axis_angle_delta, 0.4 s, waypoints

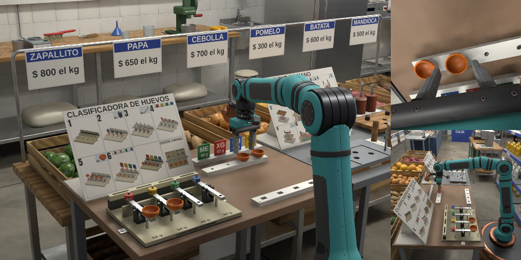R 742 -104 67, 1 0 -100, -14 99 0, 62. Camera -842 872 767, 85 -42 -32, -44 -90 0

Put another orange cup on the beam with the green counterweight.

position: 0.0 0.1 -2.6
